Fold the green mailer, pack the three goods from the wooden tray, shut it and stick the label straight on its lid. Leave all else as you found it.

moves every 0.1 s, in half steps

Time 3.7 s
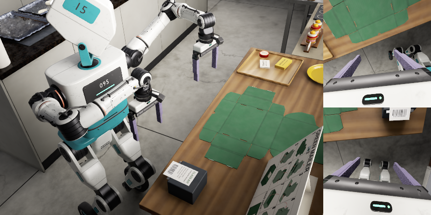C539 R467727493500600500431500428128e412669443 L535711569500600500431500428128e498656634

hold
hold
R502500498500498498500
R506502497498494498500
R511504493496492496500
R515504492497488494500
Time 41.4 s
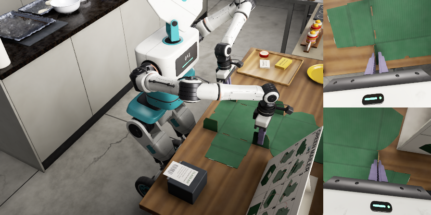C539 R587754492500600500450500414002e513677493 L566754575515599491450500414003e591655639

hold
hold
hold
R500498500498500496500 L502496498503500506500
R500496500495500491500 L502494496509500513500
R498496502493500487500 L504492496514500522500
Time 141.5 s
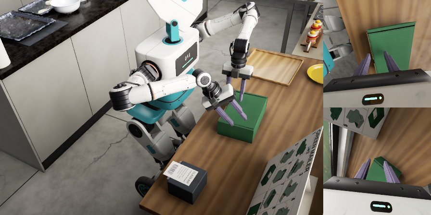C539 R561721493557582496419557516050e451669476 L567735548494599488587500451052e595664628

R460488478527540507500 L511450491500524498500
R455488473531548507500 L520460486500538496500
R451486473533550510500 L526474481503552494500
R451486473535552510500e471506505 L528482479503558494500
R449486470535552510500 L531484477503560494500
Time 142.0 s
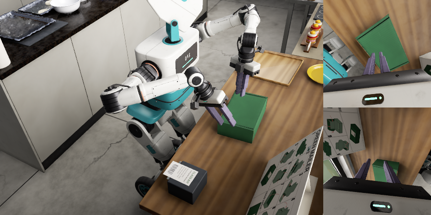C539 R548717486548587498435537567050e442671476 L573726544493599492558498419016e594665623

R449486470533550510500e476522499 L531486477501560494500
R451486473533550510500e480524498 L531486477501560494500
R451488473533552510500 L532486479503562494500
R451486471533552510500 L530484479503562492500
R451486471533550510500 L529486477501562492500
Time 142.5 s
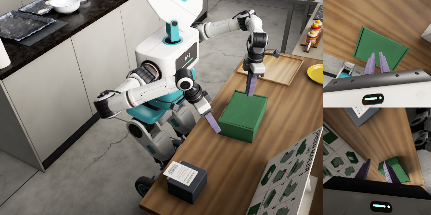C539 R534713478542591506475505597050e435677477 L582721538495600498503498400016e591668614

R449486470533550510500 L531486477501560494500
R449486472533550512500 L530486479501558494500
R451486473533550510500 L526486481501554494500
R447490470533550508500 L520490486501542494500
R439494465534548506500 L513494489500526496500
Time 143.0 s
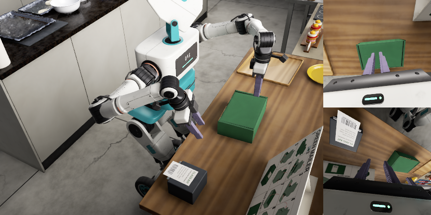C539 R519710469540590517524473593050e429683477 L589718533499600500456500410016e586669606

R430500460532542501500 L507496495500512498500
R420506455530540497500
R417512453531540495500 L500500500
R415514451529538495500
R413514450529536495500
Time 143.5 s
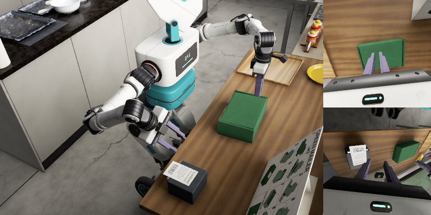C539 R496712457552582525553446565050e419700481 L589718532500600500454500411016e586668605

R413514450529538495500e472538521
R415514451529538495500
R419512453527536495500
R434510461523528494500e482506514
R453508473516520498500e485496512
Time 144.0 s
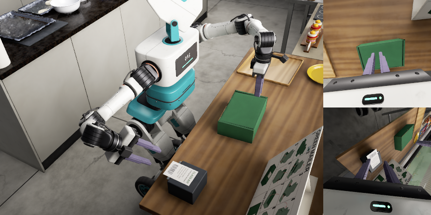C539 R475715445565571527565430529050e412708487 L589718532500600500454500411016e586669605

R475504485508512501500e491494507
R493500493
hold
hold
R500500500
hold
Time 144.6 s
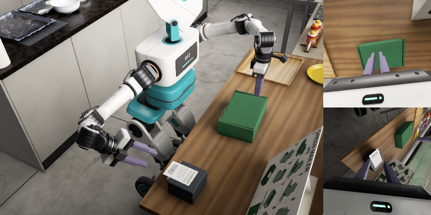C539 R472715443566571526566430526050e411707488 L589718532500600500454500411016e586668605

R500502500500500498478
R502510498503500490500
R502520498508498481500
R502534498513496469500 L500500500
R504544498518496460500
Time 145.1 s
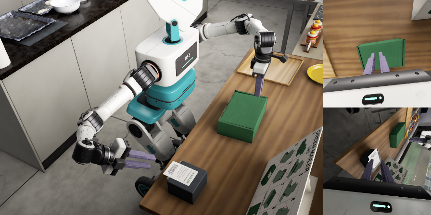C539 R473721443577555533551417521028e410710490 L590718532500600500454500411016e586668605

R502548498519496456500
R502548496519496456500
R506546497518496460500
R510546499516496464500
R515548506509498475500
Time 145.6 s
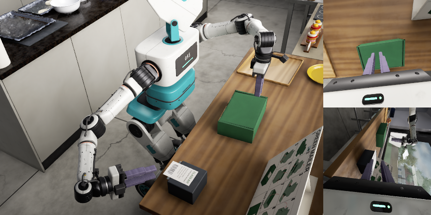C539 R475734443589516542515401507028e411714489 L590718532500600500454500411016e586668605

R523548511505500487500
R529534513
R531518513500500500500
R531506515
R529502515
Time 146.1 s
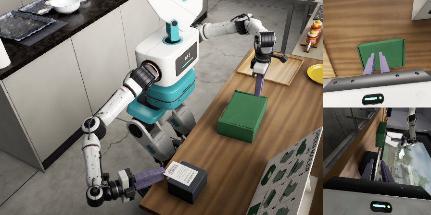C539 R483740447590512543511401505028e411718491 L590718532500600500454500411016e586668605

R525502513
R517500508500500500472
R510500503
hold
hold
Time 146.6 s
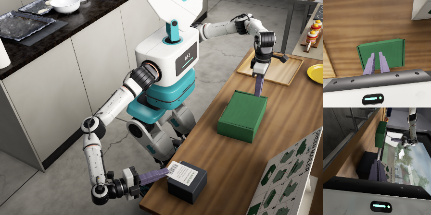C539 R487740448590512543510401506000e410719492 L589718532500600500454500411016e586668605

R500502500
hold
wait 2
R496500502
R494496503
R489486507
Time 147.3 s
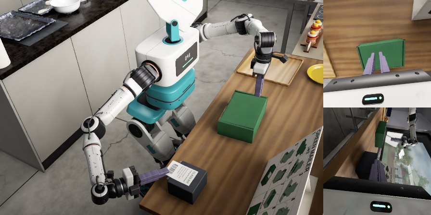C539 R486739448590512543511401506000e410719492 L590718532500600500454500411016e586668605

R485478508
R487464509
R491452507
R493444505
R497442508
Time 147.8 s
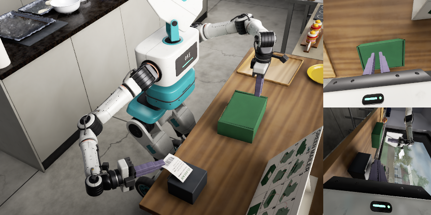C539 R483728450590513542511401506000e406718495 L590718532500600500454500411016e586668605

R514448522
R532454538
R551462554500498500500e485518525
R563470567502496500500e487520523
R571478572e490516519
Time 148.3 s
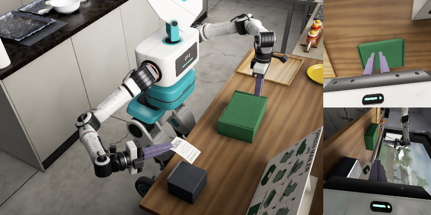C539 R494717462589513544512401506000e403720500 L590718532500600500454500411016e586669605

R572486574500498498500e492512517
R574494574500498498500e495508513
R574500574500498500500e497504506
R574504574500498500500e500502500
R574504574500498498500e505498492
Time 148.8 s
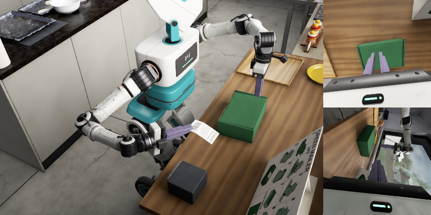C539 R514715483588513546511401506000e401722503 L590718532500600500454500411016e586669605

R574504574500496498500e508492485
R574504574e513486477
R574504574500498500500e517480470
R574506574e524466460
R574510574500498500500e532442449
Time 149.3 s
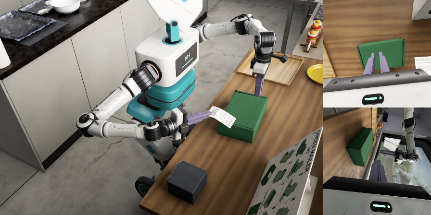C539 R535716504587512548510401506000e406717496 L589718532500600500454500411016e586668605

R574516574500498500500e543428440
R575522572500498500500e561430434
R573526570500498500500e582436434
R569526566e593444438
R564526559e594466450 Le500502498
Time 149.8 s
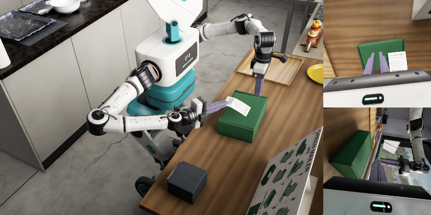C539 R555720525586511550510401506000e424698478 L590718532500600500454500411016e586669605

R546522543498500502500e570492467 Le498494500
R529516529
R513508511500500500500
hold
R500500498
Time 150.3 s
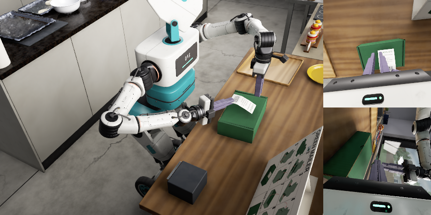C539 R562724531585512551510401506000e435698474 L590718532500600500454500411016e586668605

hold
L500502500
R500506496 L497506494
R501512494 L493514487
R501520492 L488522481
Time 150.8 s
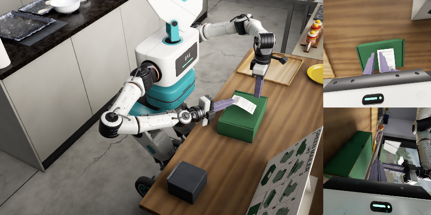C539 R562725531585512550510401506000e435698474 L589719531500600500454500411016e585669604

R501526494 L487526474
R500528498 L485530472
R500528498 L485532474
R500524500 L488532479
R500520500 L492534483
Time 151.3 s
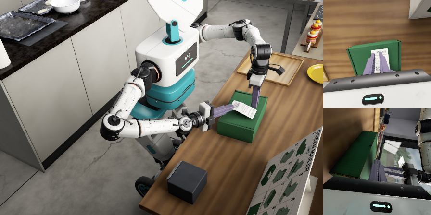C539 R562732530585512551510401506000e436702473 L585728524500600500454500411016e582673598

R500514500 L495538491
L498540498
L502536500
L502528500
R500500500 L500522500
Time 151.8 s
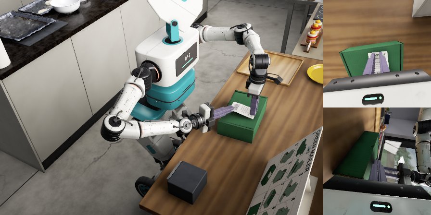C539 R562734530585512551510401506000e436702473 L584738523500600500454500411016e584677598

L500516500
R500500502500498500500 L500510500
R500500502500498500512
hold
hold
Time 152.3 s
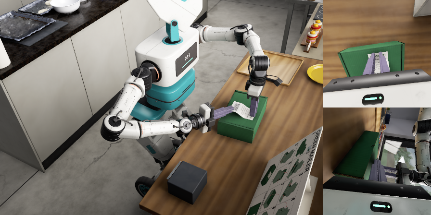C539 R562734529586513550511401507000e436702473 L584739523500600500454500411016e584678598

hold
R500500502
hold
hold
R494500495
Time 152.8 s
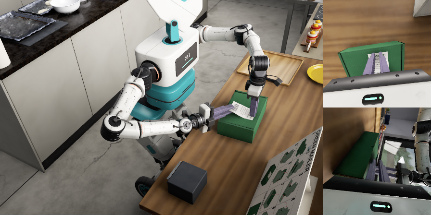C539 R562734530585512551510401506012e436702473 L584739523500600500454500411016e584678598

R485500488
R475500485
R474500483500498500500
R478498476498492502500
R485498468493482505500
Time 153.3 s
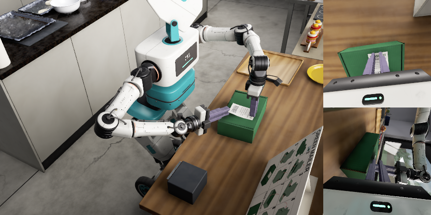C539 R556733525584513553511401508012e430700476 L584739523500600500454500411016e584678598

R494498459489468513500
R501498452486458519500
R505502452484456520500e583458475
R505504458486460517500
R503512474491474509500
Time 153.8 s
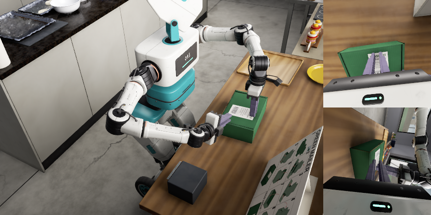C539 R555733513557532576519405526012e445692471 L584739523500600500454500411016e584678598

R501522490496490504500
R502526498
R502528500
R500530500
R500528498
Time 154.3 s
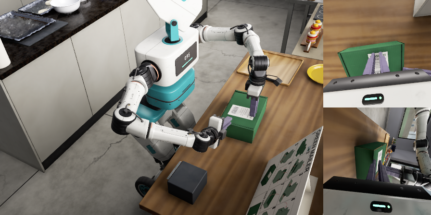C539 R555736512553532578517405527009e449692470 L584739523501600500454500411016e584678598

hold
hold
L489506505
L477506512
L462508518
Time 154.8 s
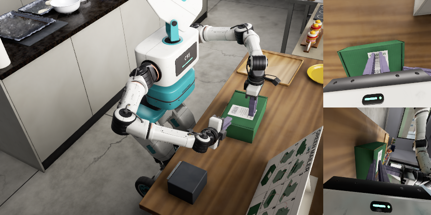C539 R555736512553532578517405527009e449693470 L582739524501600499454500411016e585678599

L455508521
L453506523
L453506523
L455506521
L455506521502500502530
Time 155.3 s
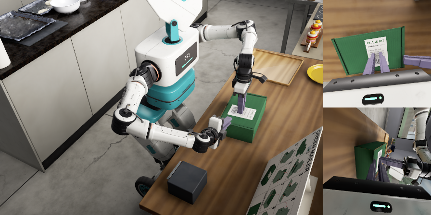C539 R555736512553531579517405526009e449693470 L571740530501600499454500411016e588676603

L457506522
L460506520e501492506
L472506513e500492504
R502528498 L489506507
L506504497
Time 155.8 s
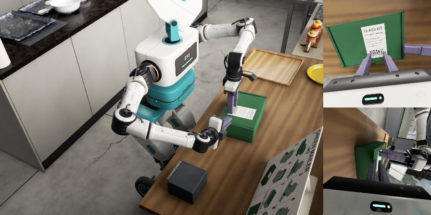C539 R555736512553531579517405526009e449693470 L563740534501600499454500411046e588674605

L521504488
L538504480
L547504477
L551504473
L551504473
